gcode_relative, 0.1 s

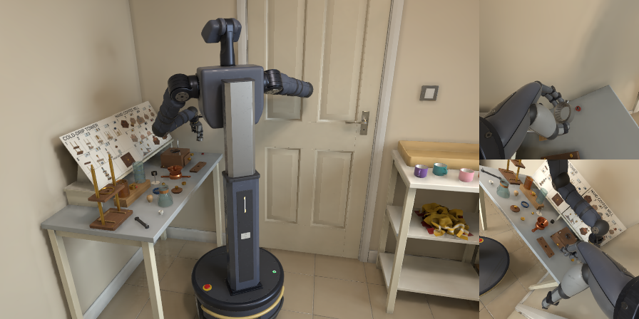R 360 -110 1047, 0 0 -100, 18 98 0, 96, tips 15 -12 123, 21 106 124, 4 106 125, -13 107 122, -28 104 102. L 601 67 894, 0 0 -100, -94 34 0, 38, tips 15 -18 124, 24 -72 125, 6 -71 125, -10 -42 56, -22 -42 51. Base. Camera -1477 403 1541, 89 -26 -36, -29 -96 -3

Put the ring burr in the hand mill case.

T2 G91 G1 X6.1 Y10.8 Z10.0 A0.1 B0.3 C-3.9 S23.0
